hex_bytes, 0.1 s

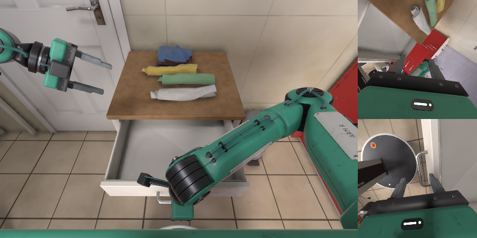R -2 537 137, -11 99 6, 0 -6 100, 63. L -207 296 389, 81 56 20, 43 -78 45, 64. Base. Head 0 50. Camera 1307, 0 77 64, 100 0 0

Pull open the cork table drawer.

7E583276280380F8026B98008008008008008006C2800800800800800
